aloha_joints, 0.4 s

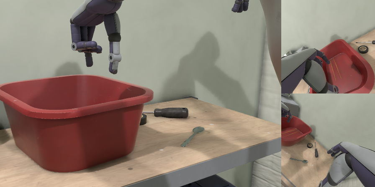R joints -37 21 90 -30 47 23, 514 -36 1124, 0 0 -100, 91 41 0, 106, tips 16 -12 136, 28 115 137, 5 116 138, -18 116 134. L joints 0 8 121 -72 35 78, 497 364 1004, 0 1 -100, -88 -47 0, 43, tips 17 -5 137, 26 -93 136, 5 -36 99, -11 -31 89. Camera -182 489 1105, 93 -30 -23, -30 -95 1
[0.000, 0.136, 2.107, -1.253, 0.612, 1.363, 0.41, 0.017, -0.005, 0.137, 0.026, -0.093, 0.136, 0.005, -0.036, 0.099, -0.011, -0.031, 0.089, -0.647, 0.358, 1.568, -0.518, 0.823, 0.402, 1.00, 0.016, -0.012, 0.136, 0.028, 0.115, 0.137, 0.005, 0.116, 0.138, -0.018, 0.116, 0.134]

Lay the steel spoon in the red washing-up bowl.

[-0.235, 0.286, 2.113, -1.317, 0.833, 1.802, 0.16, 0.017, -0.024, 0.115, 0.025, -0.074, 0.114, 0.005, -0.036, 0.099, -0.011, -0.031, 0.089, -0.569, 0.363, 1.413, -0.432, 0.917, 0.226, 1.00, 0.016, -0.012, 0.136, 0.028, 0.115, 0.137, 0.005, 0.116, 0.138, -0.018, 0.116, 0.134]
